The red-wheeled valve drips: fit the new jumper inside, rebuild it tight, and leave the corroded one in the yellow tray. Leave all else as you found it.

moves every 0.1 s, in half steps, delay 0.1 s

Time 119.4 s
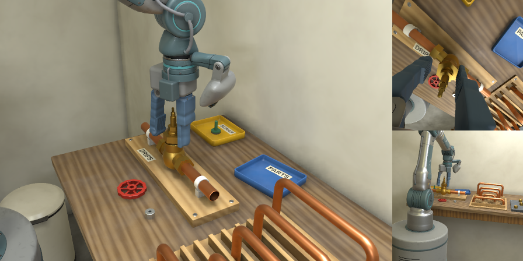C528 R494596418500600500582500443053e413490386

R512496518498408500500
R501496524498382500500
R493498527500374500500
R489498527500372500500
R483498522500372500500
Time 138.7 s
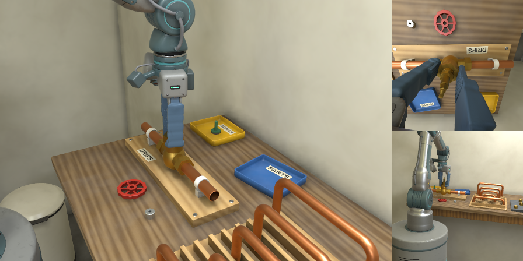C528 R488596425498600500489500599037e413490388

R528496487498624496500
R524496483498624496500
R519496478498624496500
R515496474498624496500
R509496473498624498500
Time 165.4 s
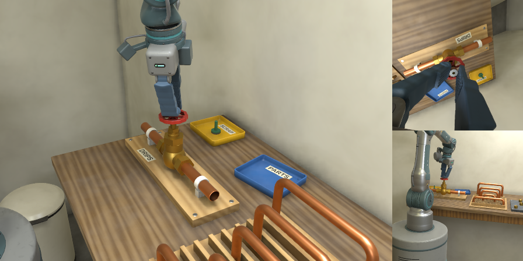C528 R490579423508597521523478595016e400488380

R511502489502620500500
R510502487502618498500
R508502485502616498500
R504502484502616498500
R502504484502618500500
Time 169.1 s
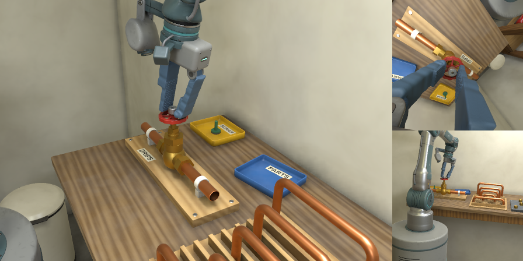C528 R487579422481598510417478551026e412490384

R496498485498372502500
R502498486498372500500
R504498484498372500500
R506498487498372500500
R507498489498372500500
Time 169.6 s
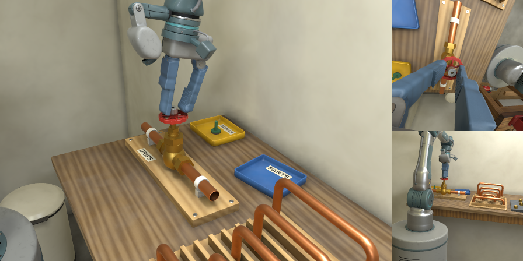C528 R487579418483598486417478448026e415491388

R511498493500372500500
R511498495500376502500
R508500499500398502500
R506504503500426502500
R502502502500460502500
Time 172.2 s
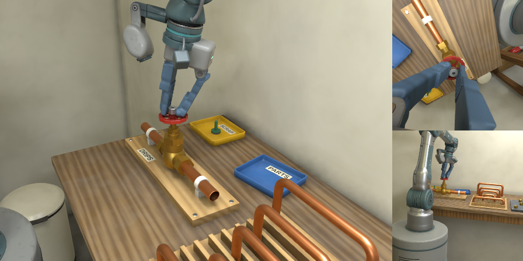C528 R487580421480597510409478534016e414490385

R509498507502626500500
R511498505500626500500
R512498503500626500500
R512498499502626500500
R513498495502624500500
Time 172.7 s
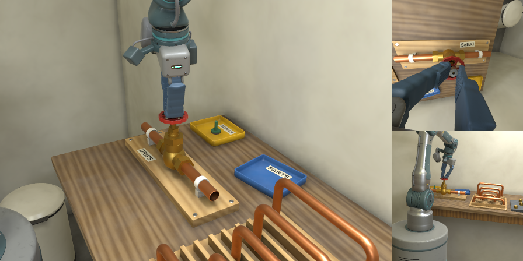C528 R489580423500598522489478597016e404488381

R513498493502622500500
R511498491500620498500
R509498489500616498500
R508498487502614498500
R504498486502614498500
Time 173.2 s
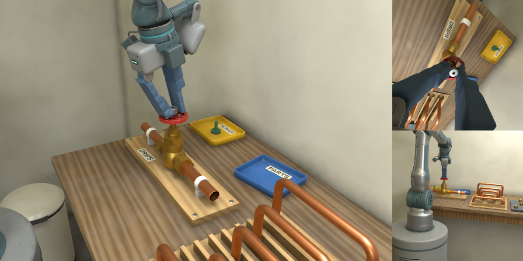C528 R492580422519598511579478558016e396487379

R502498486502616498500
R500498486502618500500
R498498486504616498500
R497498490504580498500
R499498494502536498500
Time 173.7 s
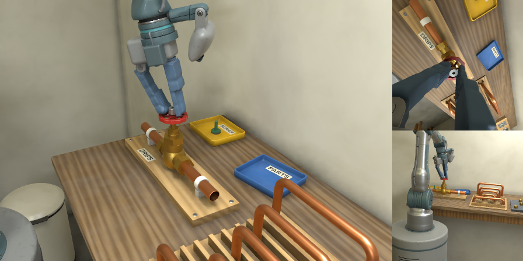C528 R492580420521597491591478465016e399488381

hold
hold
R498498496500500498510
hold
hold
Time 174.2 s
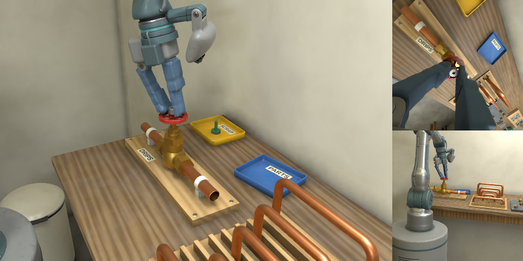C528 R492580419520597491588477457018e399488382

R498498500500498500500
R500496502500496500500
R502494502502482500500
R506492503504462498500
R503492506504430498500
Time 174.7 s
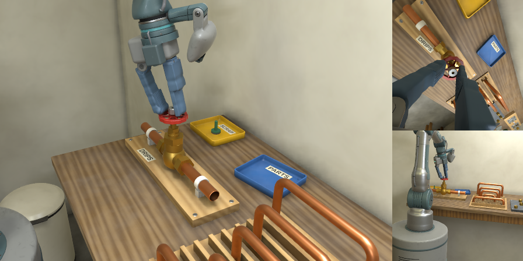C528 R492580419521597492590478461026e399488381

R499494510502402498500
R497498512500386500500
R495498511498384500500
R493498511498384500500
R489498511500382498500
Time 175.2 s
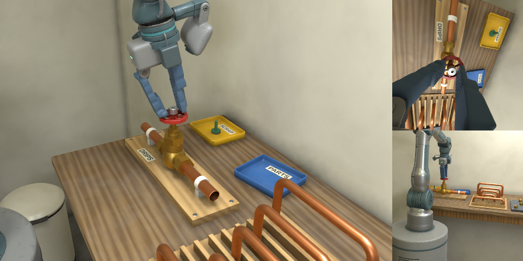C528 R492579422518598512586478546026e396487379

R487498509500380500500
R485498504500376500500
R484498502498374500500
R482498498500372500500
R482498496498370500500
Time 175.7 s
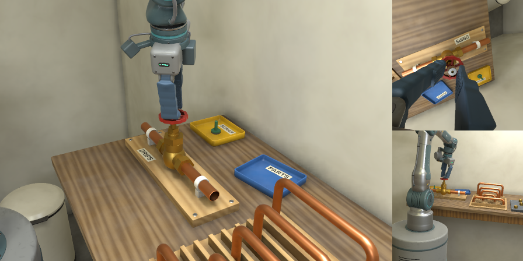C528 R489579424499597522501478597026e402488381

R485500492500370500500
R487500490498372500500
R489498487498372500500
R491498487498372500500
R494498485498372500500
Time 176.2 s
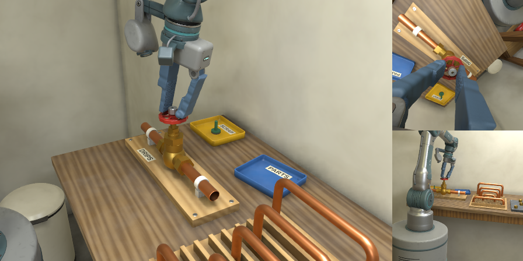C528 R487579421480598508413478544026e412490385

R498498486498372500500
R502498484498372500500
R504498486498372500500
R507498489498372500500
R509496491498372500500
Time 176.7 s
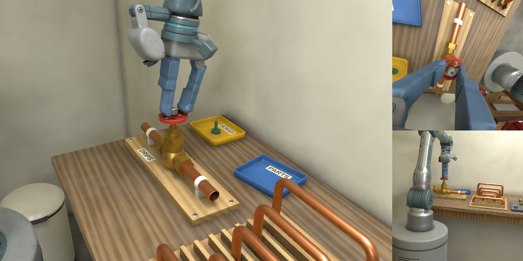C528 R487579418484598485422478441026e415491388

R511498493500372502500
R511498495500384502500
R508502501500410502500
R504504502500440502500
R500502502500470500500
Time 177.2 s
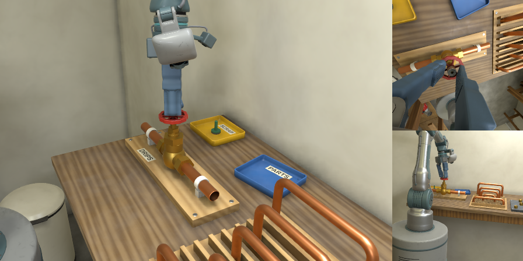C528 R490579417501597478504478403026e409490387

hold
hold
hold
R500498500500502500474
hold
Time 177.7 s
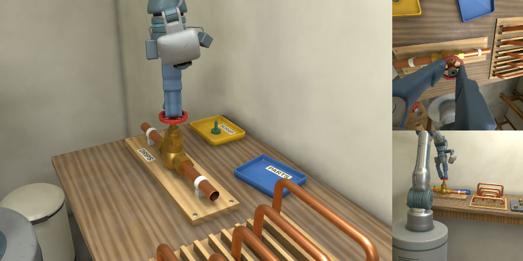C528 R490580417503597478511478403026e408489387

hold
hold
R498498498500502500500
R494498497502540502500
R488498499502586504500
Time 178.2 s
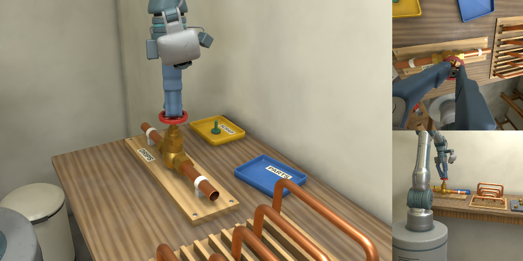C528 R490580418503597478509477403016e409489387

R486498502504618504500
R485498504502626502500
R487498507502626502500
R491498509502626502500
R493498511500626500500
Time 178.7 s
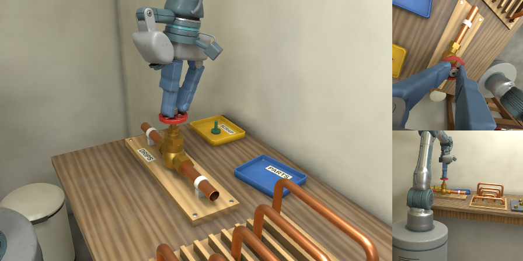C528 R487580419481598489422478441016e415491388

R497498512500626500500
R499498512500626500500
R503498512502626500500
R505498511502626500500
R507498509502626500500
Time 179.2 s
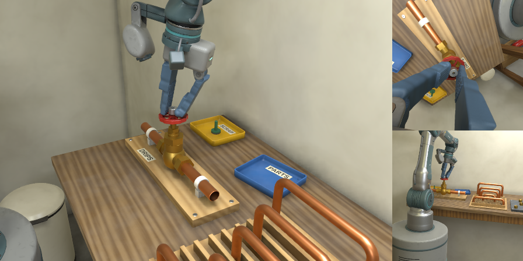C528 R487580422481597512412478543016e414490385

R509498507500624500500
R511498505500624500500
R512498501502626500500
R514498500502626500500
R513498495502624500500
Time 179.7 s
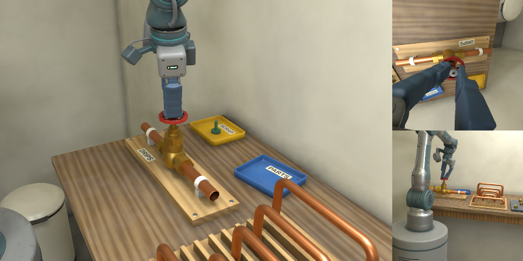C528 R489580423502597523498477597016e403488381

R511498493500622500500
R511498491500618498500
R507498489502616498500
R506498487502614498500
R504498486502614500500
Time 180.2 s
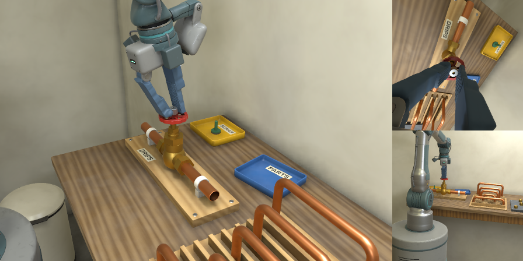C528 R492580422520597510583478551016e396487379

R502498486502616500500
R500498486504620498500
R497498488504606498500
R497498492502562498500
R498498496500522498500
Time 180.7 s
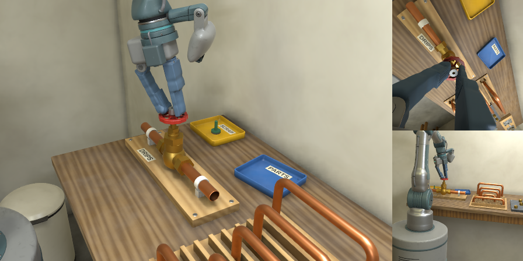C528 R492580420520598491589478461016e399488381

hold
hold
R498498496500498500510
hold
hold
R498498498
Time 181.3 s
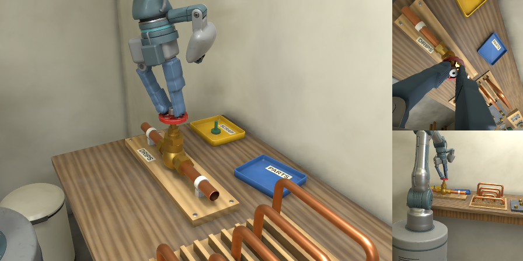C528 R492580419520598491588478458019e399488382

hold
R502496502502484498500
R505492505504464498500
R503492506504432498500
R501494510502406498500
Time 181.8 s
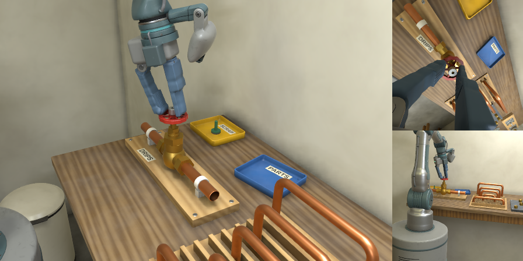C528 R492580419521597493591478464026e398488381

R497498512500388498500
R495498511498384500500
R491498511498382500500
R489498511500382500500
R487496509500382500500
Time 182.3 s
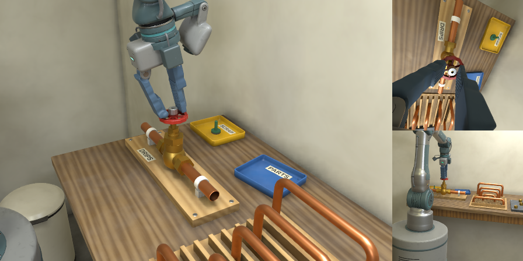C528 R492579422517598514582478553026e397487379

R485498504500378500500
R484498502500374500500
R484498498500372500500
R484498496498370500500
R485500492498370500500
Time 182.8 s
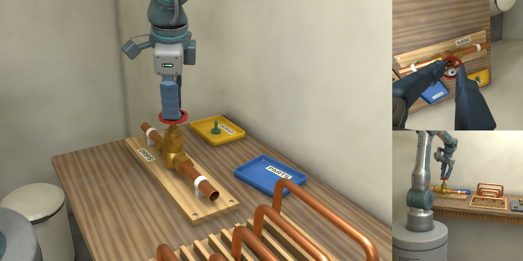C528 R489579424496597523493477597026e404488381

R485500490498372500500
R487498488500372500500
R491498487498372500500
R496498485498372500500
R498498484498372500500
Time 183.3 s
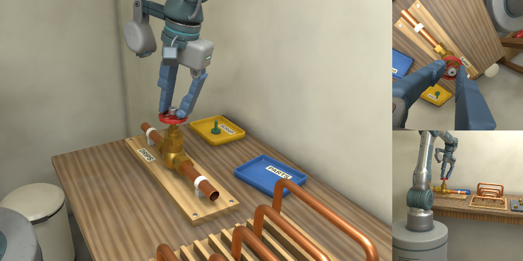C528 R486579421479598507409478536026e414490385

R502498484498372500500
R504498486498372500500
R507498489498372500500
R509496491500372500500
R509498493500372500500
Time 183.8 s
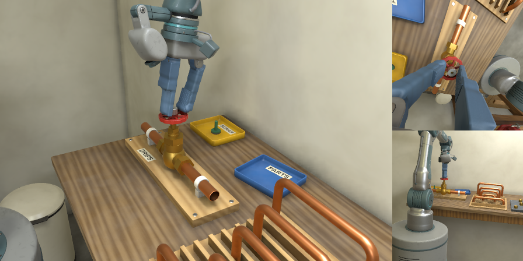C528 R488579418485598484428478434026e414491388

R511498495500380502500
R508502501500406502500
R506504503500438502500
R500502502500470500500
R498498500500490500500
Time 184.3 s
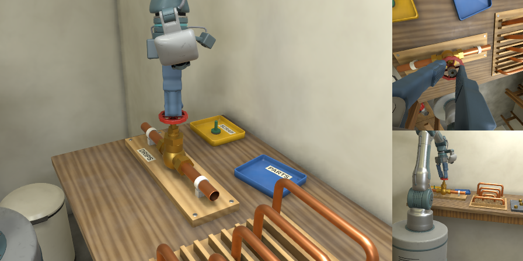C528 R490580417502598478507478403026e409489387

hold
hold
R498498500500500500474
hold
hold
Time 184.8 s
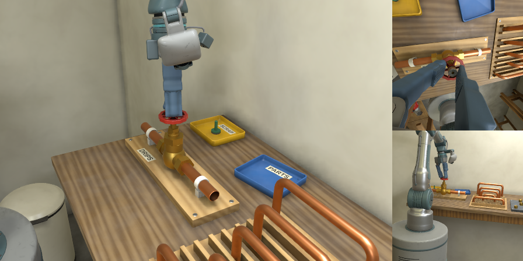C528 R490580417503597478512478403026e409489387

hold
R498498498500502500500
R494498497502536502500
R490498499502584504500
R486498500502616504500
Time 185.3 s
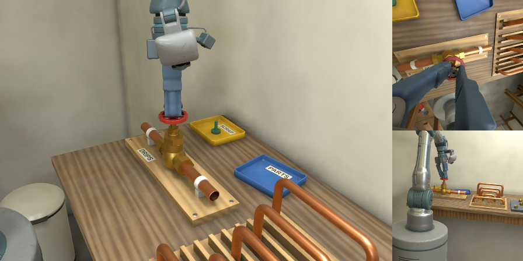C528 R489580418498598478496478402016e409490387

R487498505502626502500
R489498507500626500500
R491498509500626500500
R493498509500626500500
R497498512502626500500
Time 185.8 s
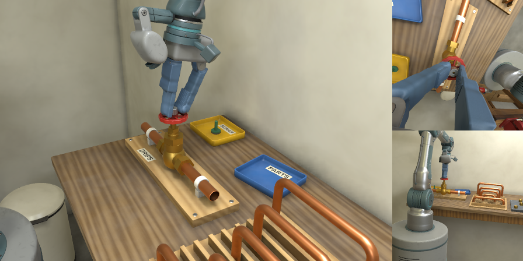C528 R487580419479598492412478458016e416491388

R499498512502626500500
R501498512502626500500
R505498511500626500500
R507498509500626500500
R509498507500626500500
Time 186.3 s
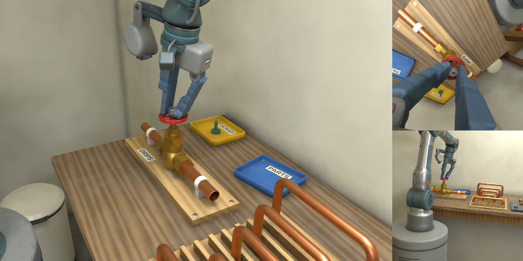C528 R487580422484597515422478559016e412490384

R511498505502626500500
R512498501502626500500
R512498499502624500500
R513498495502624500500
R511498493502622500500
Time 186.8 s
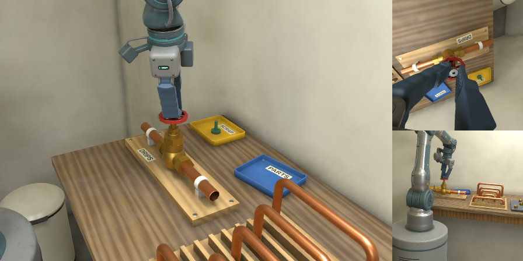C528 R490580423506597522517478596016e401488380

R509498491500618498500
R507498489500616498500
R506498487502614498500
R504498486502614500500
R502498486502616500500
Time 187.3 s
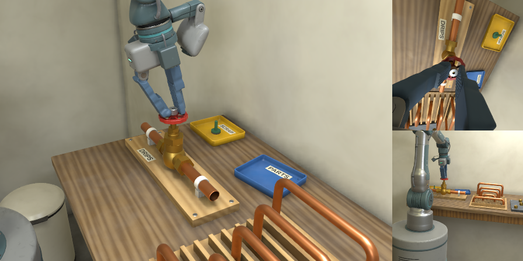C528 R492580421522597506591478535016e396487379

R500498486504620498500
R497498488504608498500
R497498492504566498500
R498498496502526498500
hold
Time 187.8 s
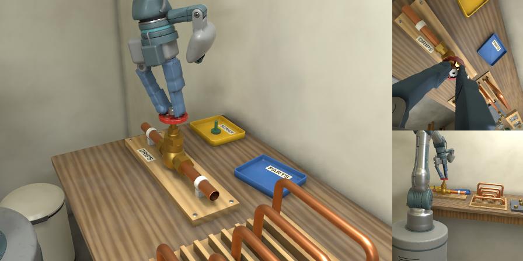C528 R492580419520597491588478459016e399488382

hold
R500498498498498500510
hold
hold
hold
hold
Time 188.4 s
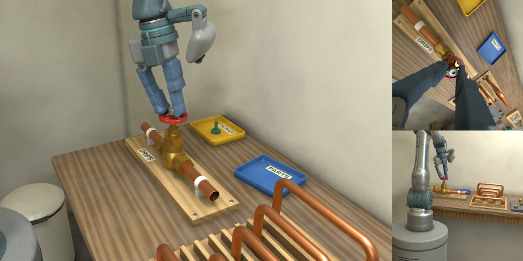C528 R492580419520597490588477458026e399488382

R500496500502486498500
R504492502504468498500
R503492506504436498500
R501494510502408500500
R497498512500390500500
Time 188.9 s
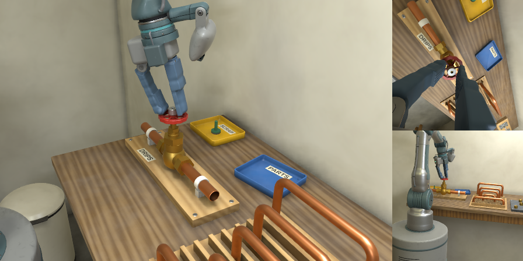C528 R493579420522597497595478478026e397488381

R495498511500384500500
R491498511500382500500
R489498509500382500500
R489498509500382498500
R487498507500378500500
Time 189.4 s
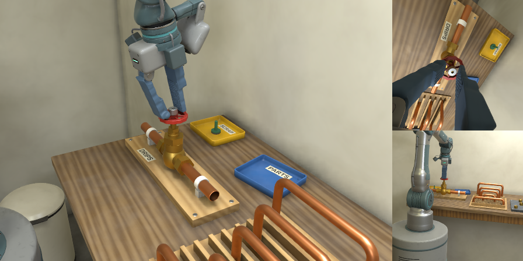C528 R492579423514597517571478567026e397487379

R484498502498374500500
R482498498498370500500
R482498496500370500500
R485498494500372500500
R487498490498372500500
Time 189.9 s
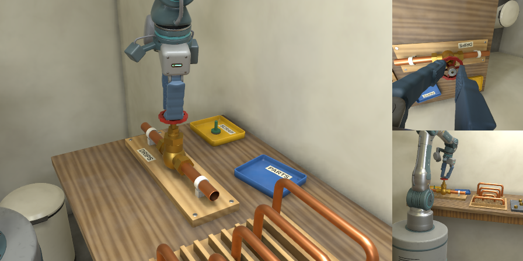C528 R488579423492597521473478594026e407489382

R487498488498372500500
R489498487498372500500
R494498485498372500500
R498498484498372500500
R502498486498372500500
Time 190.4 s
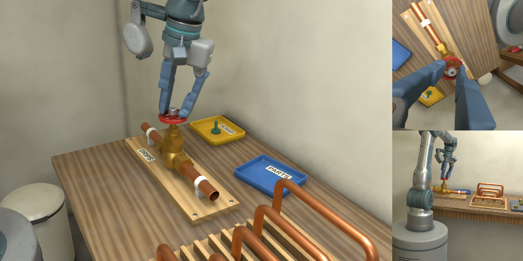C528 R486579420478598502404478517026e414491386

R504498486498372500500
R508498487498372500500
R509498489500372500500
R509498493500372502500
R510498497500378502500
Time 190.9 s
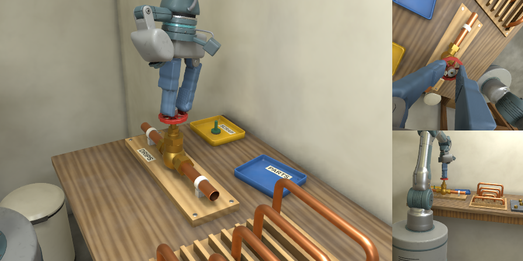C528 R488579417489598481442478421026e413491388

R508500501500404502500
R504504502500434502500
R502502502500466500500
hold
R498498500
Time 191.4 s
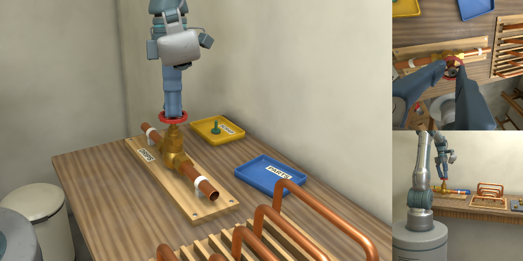C528 R490580417502597478511478403026e409489387

hold
hold
hold
R498498500500500500474
hold
hold
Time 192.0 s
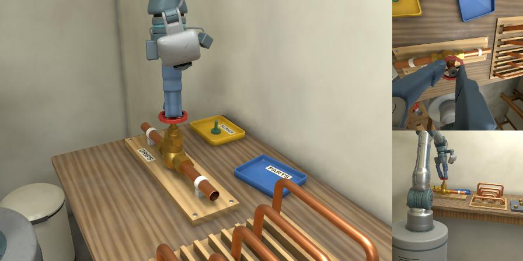C528 R490580418503597478511478403026e408489387

hold
hold
R496498498500532502500
R490498499502580504500
R486500500504614504500
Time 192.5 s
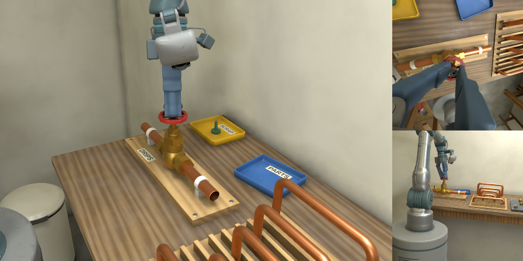C528 R489580418499597478498478403016e409490387

R487500505502626502500
R489500507502628502500
R491500509500628500500
R493500509500628500500
R495502511500628500500
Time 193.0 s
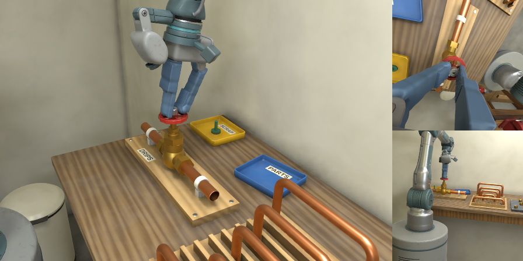C528 R487580419479598492413478457016e416491388

R499502512502628500500
R501502512502626500500
R505502511502626500500
R507502509502628500500
R509504507502628500500
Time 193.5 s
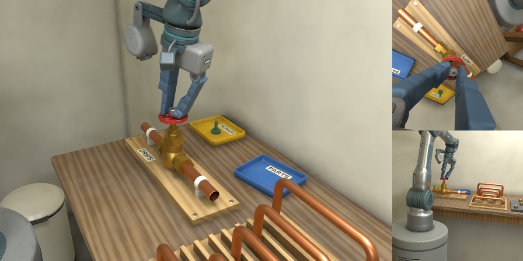C528 R487580422484597515422478558016e412490384

R511504505502628500500
R512504501502628500500
R512504499502628500500
R513504495502624500500
R511504493502620500500
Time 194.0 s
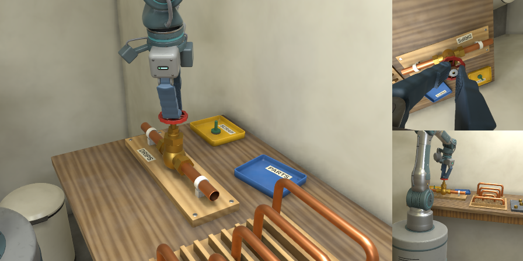C528 R490580423506598521518478596016e401488380

R509504491502616498500
R507504489502616498500
R505504489502616498500
R504504486502616500500
R499504488504614500500
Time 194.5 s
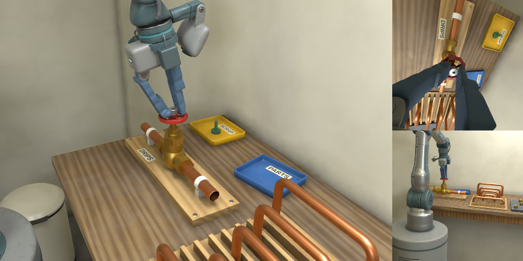C528 R492580421521597506591478536017e396487379

R499504490504604498500
R499504492502590498500
R499504494500566498500
R498504496500542498500
R498504496500520498500
